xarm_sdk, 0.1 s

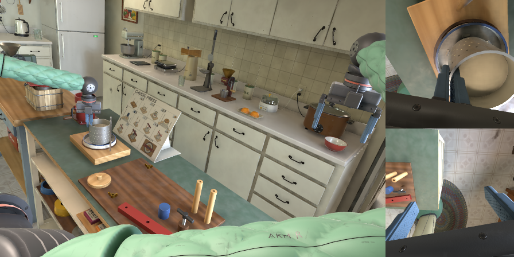R 740 -571 515, 0 0 -100, 0 -100 0, 110. L 834 485 140, 0 -1 -100, 69 -72 1, 4. Base. Camera -30 -499 749, 83 39 -41, 48 -87 15
right.set_servo_cartesian([740.4, -571.4, 514.9, 179.8, 0.0, 0.0])
right.set_gripper_position(850)
left.set_servo_cartesian([833.6, 485.0, 140.4, 179.6, 0.2, 43.8])
left.set_gripper_position(33)
base.move(0.0, 0.0, 0.0)

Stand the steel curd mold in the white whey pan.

right.set_servo_cartesian([740.2, -571.5, 515.0, 179.9, 0.1, 0.0])
left.set_servo_cartesian([833.7, 484.4, 137.5, 178.9, 0.2, 43.8])
left.set_gripper_position(0)
base.move(0.1, -0.1, 0.0)
